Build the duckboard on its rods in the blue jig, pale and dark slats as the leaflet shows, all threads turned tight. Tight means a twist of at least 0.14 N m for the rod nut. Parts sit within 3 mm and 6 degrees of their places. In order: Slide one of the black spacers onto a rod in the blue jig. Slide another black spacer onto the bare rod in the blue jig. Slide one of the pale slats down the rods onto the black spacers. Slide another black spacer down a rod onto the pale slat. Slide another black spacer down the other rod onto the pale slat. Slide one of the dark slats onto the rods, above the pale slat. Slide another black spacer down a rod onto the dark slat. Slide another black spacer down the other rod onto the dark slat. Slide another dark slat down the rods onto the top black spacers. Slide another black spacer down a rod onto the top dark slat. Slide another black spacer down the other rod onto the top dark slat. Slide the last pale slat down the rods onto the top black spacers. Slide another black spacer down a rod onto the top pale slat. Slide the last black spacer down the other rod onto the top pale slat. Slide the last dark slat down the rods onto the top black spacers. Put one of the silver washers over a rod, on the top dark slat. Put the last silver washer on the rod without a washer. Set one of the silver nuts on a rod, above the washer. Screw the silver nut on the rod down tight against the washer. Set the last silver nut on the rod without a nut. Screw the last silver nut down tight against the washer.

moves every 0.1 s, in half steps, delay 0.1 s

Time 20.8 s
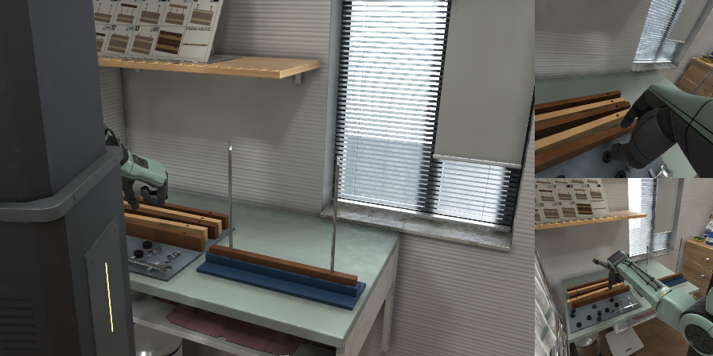C518 R426618551488593534595500533019t519530649i520583650m508553590r486548580e384570435

R483500502500496500500 B500500489
R479500503500496500500 B500500488
R477500505500496500500 B500500487
R477500505500494500500 B500500486
R476500503500494500500 B500500485
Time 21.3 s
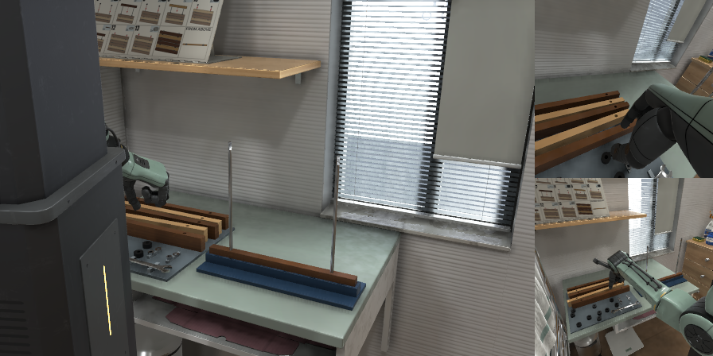C518 R427618551489593534595500532019t519530649i520583650m508553590r486548580e384570435

R474500505500494500500 B500500485
R473498506500494500500 B500500485
R470498506501494501500 B500500484
R470500506501494501500 B500500483
R470500506500494500500 B500500483
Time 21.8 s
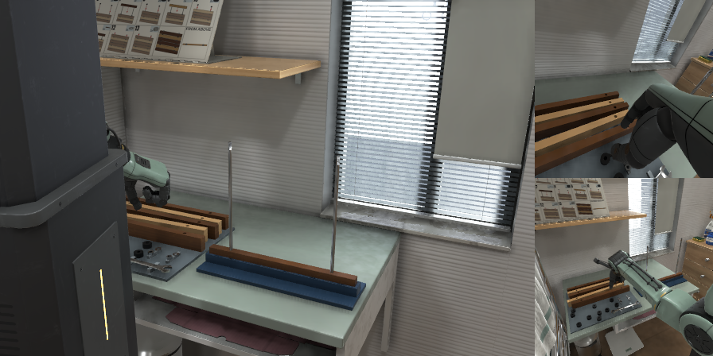C518 R427618551489593535595500532019t519530649i520583650m508553590r486548580e384570435

R470500506499494501500 B500500482
R467500506499492501500 B500500481
R467500506500492500500 B500500481
R464500506500492500500 B500500481
R463500507500492500500 B500500480
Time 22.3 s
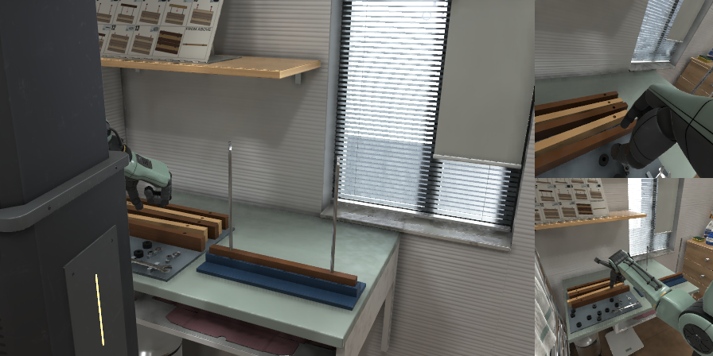C518 R428618551489593534595500531019t519530649i520583650m508553590r486548580e384571435

R463500507500492500500 B500500480
R462500505500492500500 B500500479
R462500505501492501500 B500500479
R460500507501492501500 B500500478
R460500507500492500500 B500500478
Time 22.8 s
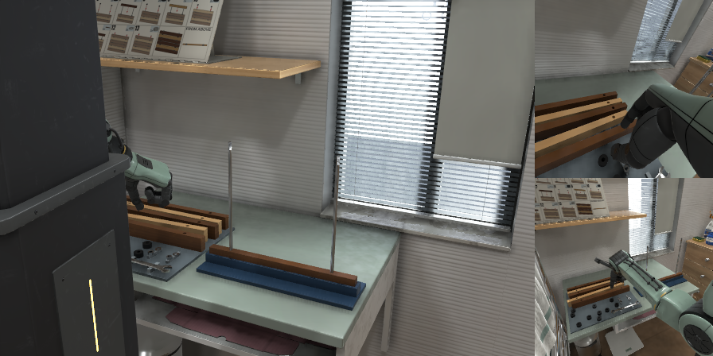C518 R428618551489593534595500531019t519530649i520583650m508553590r486548580e384571435

R459500508500492500500 B500500478
R459500508499490501500 B500500477
R459500508499490501500 B500500477
R457500509501490501500 B500500477
R456500508501490501500 B500500477
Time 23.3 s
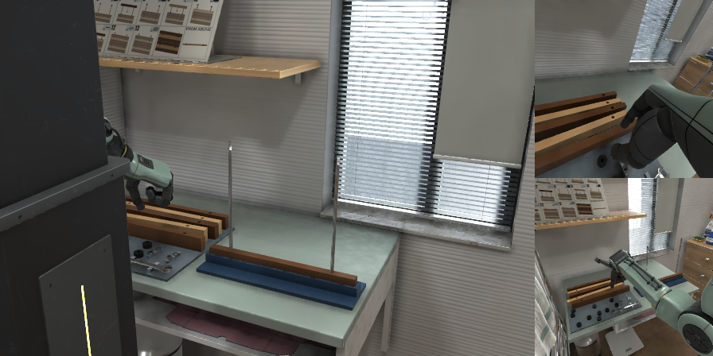C518 R429618551489593534595500531019t519530649i520583650m508553590r486548580e385571435

R454500507500492500500 B500500476
R456500508500492500500 B500500476
R456500508500490500500 B500500476
R454500509500490500500 B500500475
R454500509501490501500 B500500475
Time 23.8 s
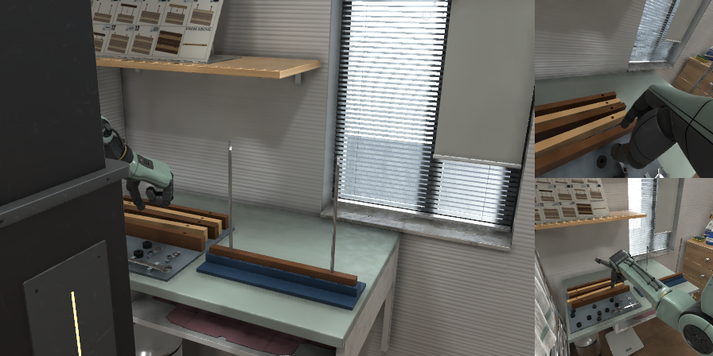C518 R429618550490594534595499530019t519530649i520583650m508553590r486548580e385571435

R454498509501490501500 B500500475
R453498508499490501500 B500500476
R451500509499490501500 B500500475
R451502509501488501500 B500500475
R454500509501488501500 B500500475
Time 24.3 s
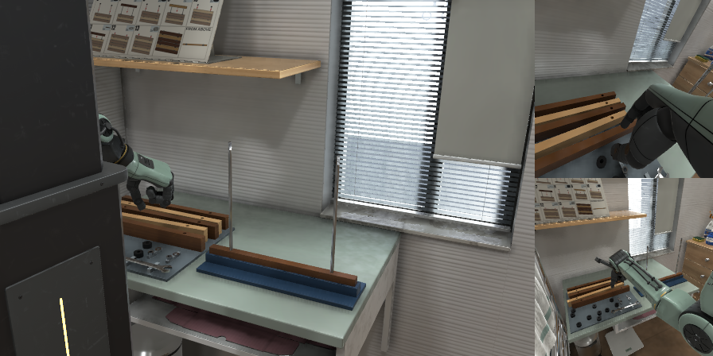C518 R430618551490593534595500530019t519530649i520583650m508553590r486548580e385572435

R453500508500490500500 B500500475
R453500508500490500500 B500500475
R451500509500490500500 B500500475
R453498511501490501500 B500500475
R453500511501490501500 B500500475
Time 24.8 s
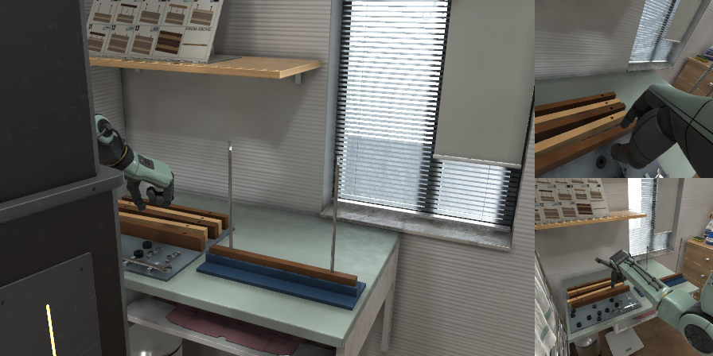C518 R430618550490593535595499530019t519530649i520583650m508553590r486548580e386572435

R451500509499490501500 B500500476
R453500508499490501500 B500500476
R453500508500490500500 B500500476
R454500509500490500500 B500500476
R454500509501490501500 B500500476
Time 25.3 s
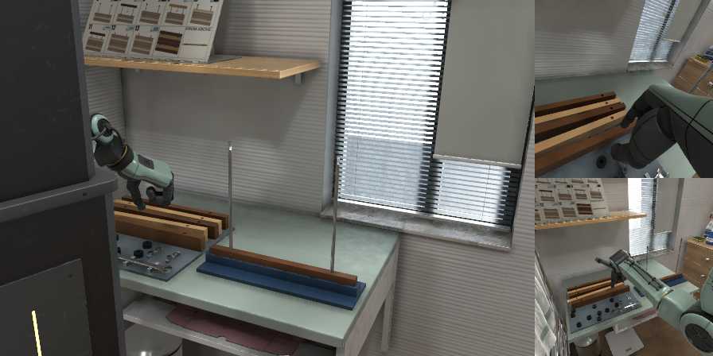C518 R429618551490593534595499530019t519530649i520583650m508553590r486548580e387572435

R456500508501490501500 B500500476
R456500508500490500500 B500500476
R454498509500490500500 B500500477
R454500509499490501500 B500500477
R456500508500490503500 B500500477
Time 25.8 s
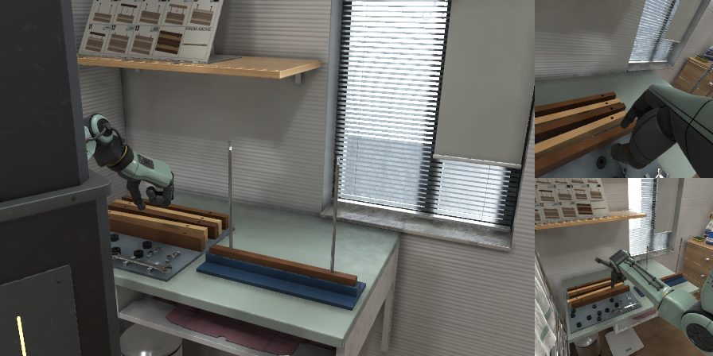C518 R430618551490593534595499530019t519530649i520583650m508553590r486548580e387572434

R456500508501490501500 B500500478
R457500507500490500500 B500500479
R457500507500490500500 B500500479
R459500508500492500500 B500500479
R460500510500492500500 B500500479
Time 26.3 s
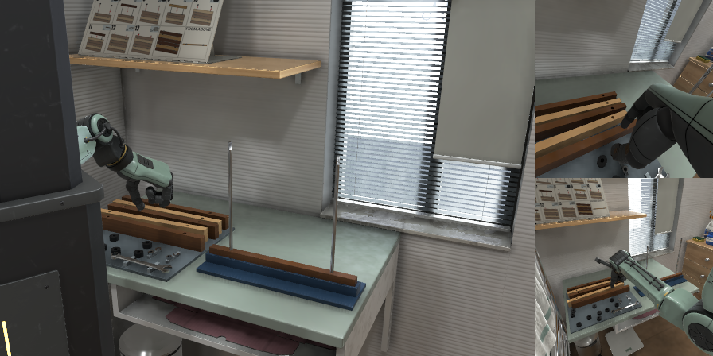C518 R429618550490593534595499530019t519530649i520583650m508553590r486548580e388572434

R461500508500490503500 B500500479
R460500507500490503500 B500500480
R460500507500492500500 B500500481
R461500508500492500500 B500500482
R463500507500492500500 B500500482
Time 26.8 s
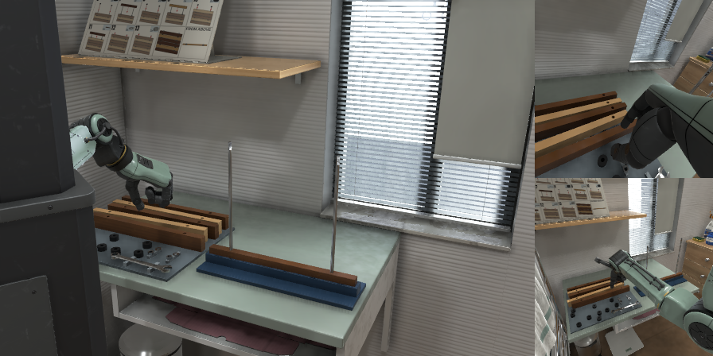C518 R429618551489593534595500531019t519530649i520583650m508553590r486548580e390572434

R463500507501492501500 B500500482
R466500507501492501500 B500500483
R469500507500492500500 B500500484
R467500506500494500500 B500500484
R467500506500494500500 B500500485
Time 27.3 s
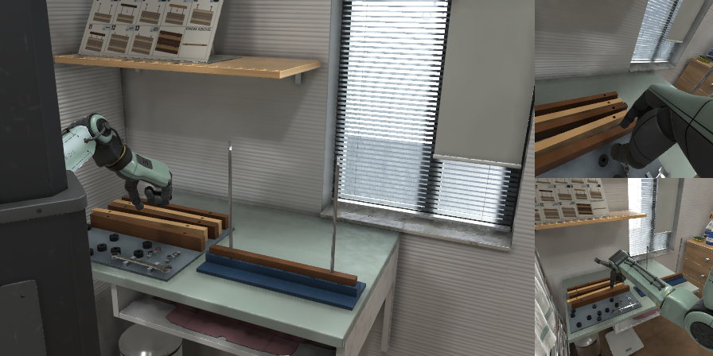C518 R428618551489593534595499531019t519530649i520583650m508553590r486548580e390572434

R470500506499494501500 B500500485
R471500504500494503500 B500500486
R473500506501494501500 B500500487
R473500506500494500500 B500500487
R474500505500494500500 B500500488
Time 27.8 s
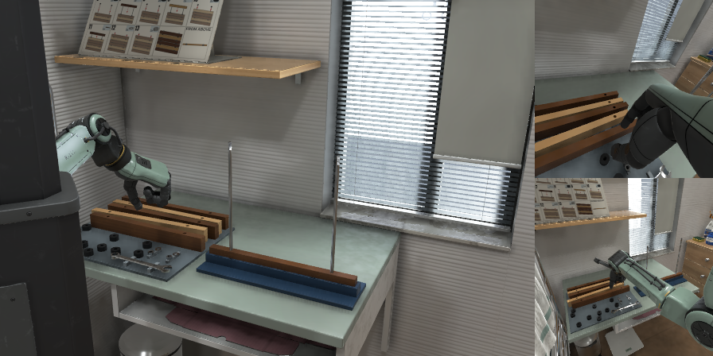C518 R428618551489593534595500531019t519530649i520583650m508553590r486548580e391572434

R476500503500494500500 B500500489
R476500503500494500500 B500500489
R479500503 B500500490
R480500505500496500500 B500500491
R481500503500494500500 B500500492
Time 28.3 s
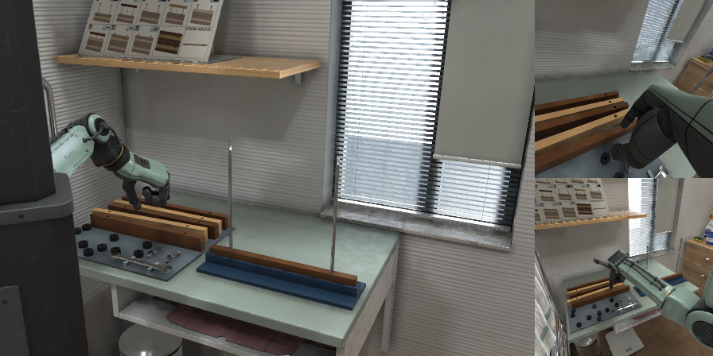C518 R427618551489593534595500531019t519530649i520583650m508553590r486548580e392572433

R483500502 B500500492
R484500504500496500500 B500500493
R484498504 B500500494
R486498502501498501500 B500500495
R489500502501498501500 B500500495
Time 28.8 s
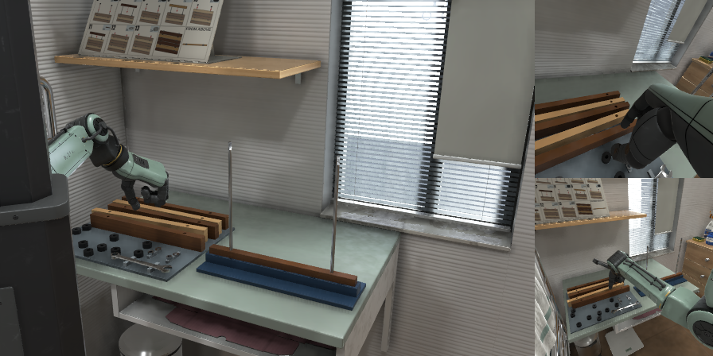C518 R426618551489593534595500532019t519530649i520583650m508553590r486548580e392572433

R490500501500498500500 B500500496
R491500502500498500500 B500500497
R493500501500498500500 B500500498
R494500503 B500500498
R496500501500498500500
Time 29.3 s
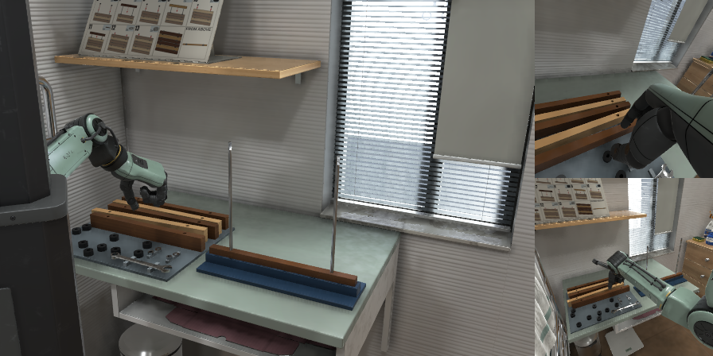C518 R425618551489593534594500533019t519530649i520583650m508553590r486548580e392572433

R496500501
R494500500
hold
hold
R500504500
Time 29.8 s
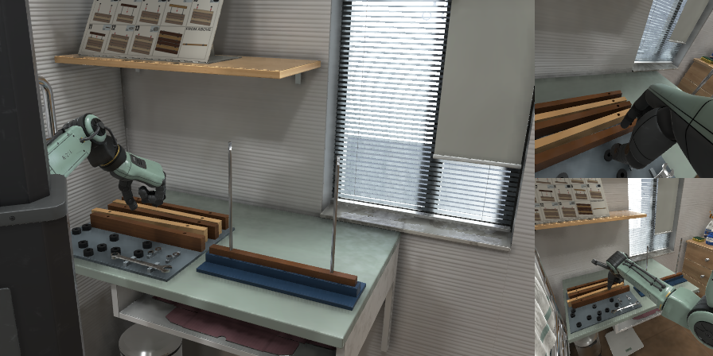C518 R424618552488593534594500533019t519530649i520583650m508553590r486548580e392572433

R501526499
R501550499
R503568497500498500500
R503574497
R501560499
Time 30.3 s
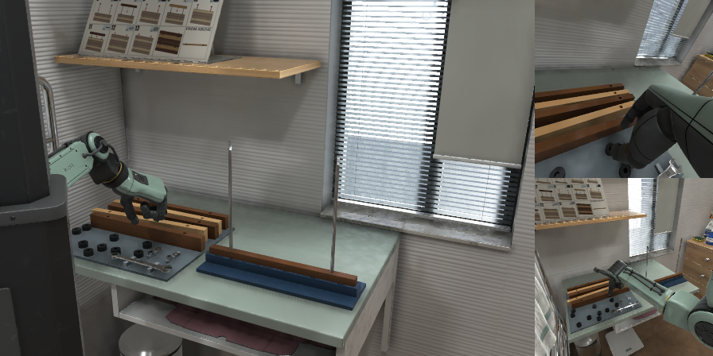C518 R425632551488593534594500535019t519530649i520583650m508553590r486548580e392572433

R501542499500500500500
R501522499
hold
hold
R497514508
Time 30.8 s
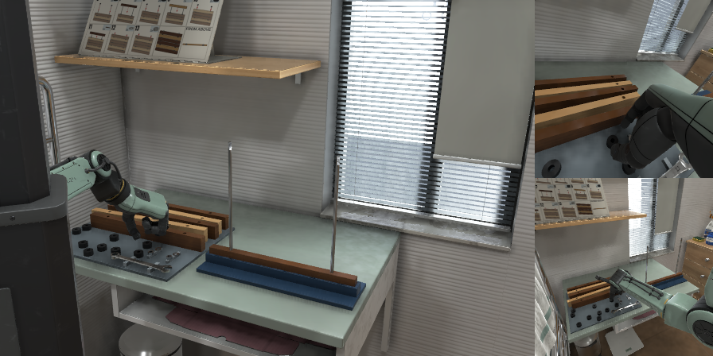C518 R425638551488593534594500535019t519530649i520583650m508553590r486548580e392572433

R494528517
R494526514
R497520506t501503500i500499500
R499516501t500506500i500496500
R500514500i500492500
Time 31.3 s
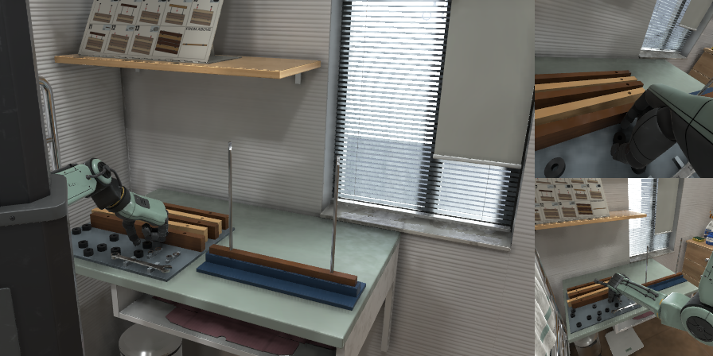C518 R424644554488593534594500535015t520532649i520582650m508552589r486548580e393572437

R500508500t500505500i501490500
Rt500504500i500496500
Rt500501500i500499500
Rt501503499i501497499r500500499
Rt501507498i501493498m500500497r500500497
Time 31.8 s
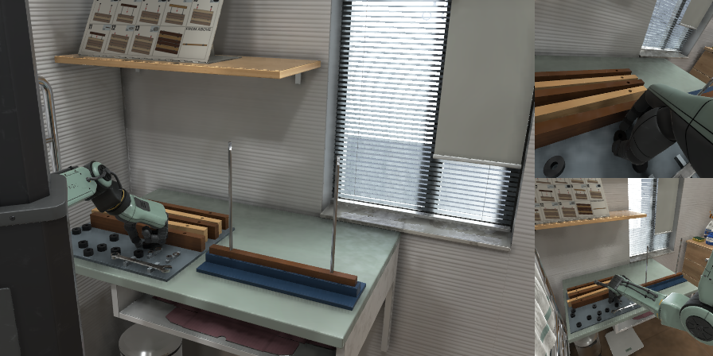C518 R424645554488593534594500535009t519535649i521575650m508552589r486548580e393572437

Rt501510497i501490497m500499496r500500496
R500496500t501508498i501493498r500500496
R502468496t501506498i501494498m500500496r500500496
R505436490t500502499i500497499m500500496r500500497
R510420469t500503499m500500496r500501497
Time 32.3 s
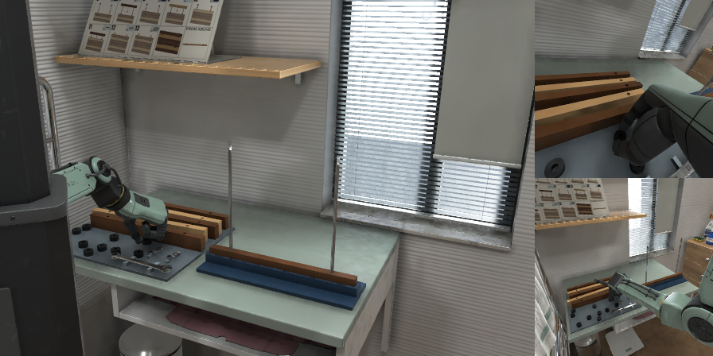C518 R424640553488593534594500535007t519536648i521574650m508552584r486548574e393572436

R518416448t501505499i501496499m500500496r500501497
R528416439t501507499i501495499
R539418442t501508499i501494499m500500497r500501497
R552420453t501508498i500493498m500501497
R560420462t501508498i501491498r500501498
